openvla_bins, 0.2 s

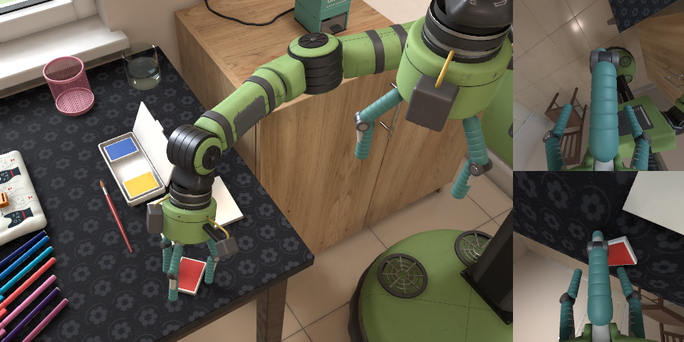R -120 178 849, -13 91 39, 23 -36 90, 72. L 166 -16 535, 0 63 77, -50 -67 55, 102. Camera 792, 0 -63 -77

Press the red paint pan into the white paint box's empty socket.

128 128 128 128 127 129 131 128 128 128 128 128 128 255
